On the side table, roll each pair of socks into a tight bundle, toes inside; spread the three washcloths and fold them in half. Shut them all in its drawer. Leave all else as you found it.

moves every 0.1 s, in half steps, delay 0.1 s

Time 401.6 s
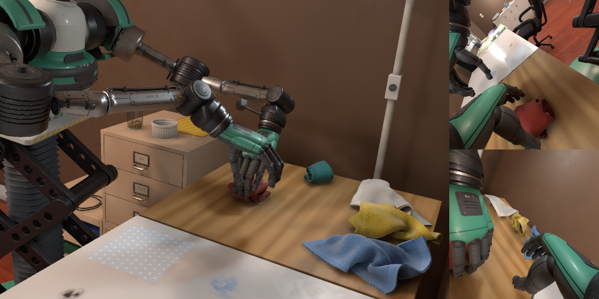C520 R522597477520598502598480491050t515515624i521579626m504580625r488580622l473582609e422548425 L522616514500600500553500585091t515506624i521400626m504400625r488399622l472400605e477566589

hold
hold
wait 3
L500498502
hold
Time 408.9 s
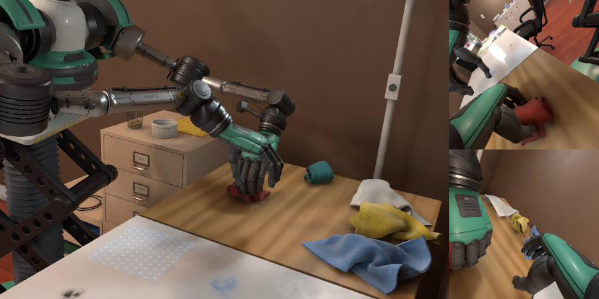C520 R522597477520598502598480491050t515515624i521579626m504580625r488580622l473582609e422548425 L522617514499600499552501585044t516481625i521422625m504423625r488426622l472424610e477565589

Lt500497499i500503500m500503500r500503500l500503500
Lt500496499i500503500m500503500r500503500l500503500
hold
Li500502500m500502500r500502500l501502500
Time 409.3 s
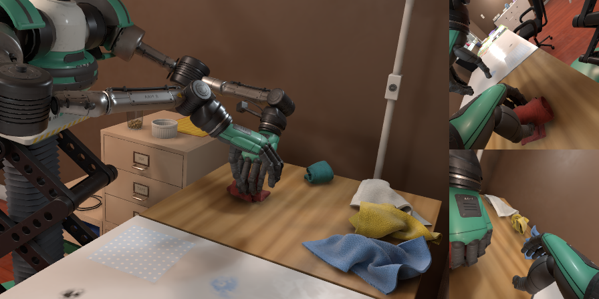C520 R522597477520598502598480491050t515515624i521579626m504580625r488580622l473582609e422548425 L522617514499600499552501585037t516478624i520425625m504426625r488430622l472428610e477565589

Lt500498500i500502500r500502500l501502500
Lm500502500
Lt500498500i500502500r500502500l500502500
Lt500498500m500502500
L500496500t499499500r500502500l500502500
L500486500
L500478500m500501500r500502500l500502500
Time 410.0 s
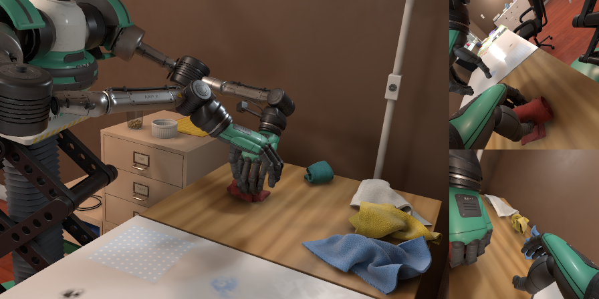C520 R522597477520598502598480491050t515515624i521579626m504580625r488580622l473582609e422548425 L522616514499600499552501585031t515475624i520429625m505430625r488433622l473431610e477565589

L500476500
L498476500
L500476500
L501476506500496500500t500501500
